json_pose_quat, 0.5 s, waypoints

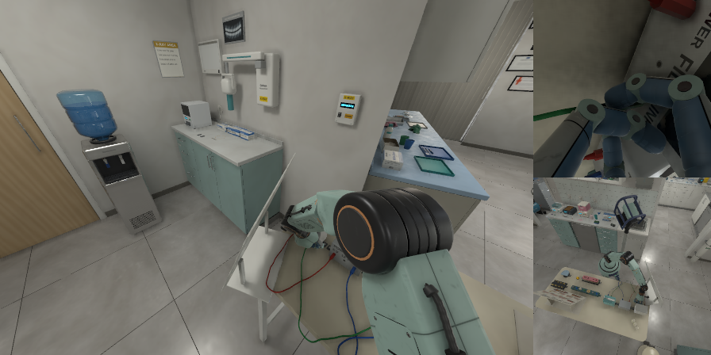R 574 67 888, 36 -36 -86, 48 -72 50, 18, tips 0 28 101, 5 -9 123, -11 -6 125. Base. Camera 62 218 1521, 85 7 -52, 8 -100 0
{"arm": {"position": [0.574, 0.067, 0.888], "rotation": [0.236, 0.919, 0.293, 0.119], "gripper": 0.018, "thumb": [0.000, 0.028, 0.101], "index": [0.005, -0.009, 0.123], "middle": [-0.011, -0.006, 0.125]}, "base": [0.000, 0.000, 0.000]}

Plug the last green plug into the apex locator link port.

{"arm": {"position": [0.568, 0.072, 0.886], "rotation": [0.232, 0.920, 0.294, 0.117], "gripper": 0.000, "index": [-0.002, -0.002, 0.123], "middle": [-0.001, 0.000, 0.123]}}
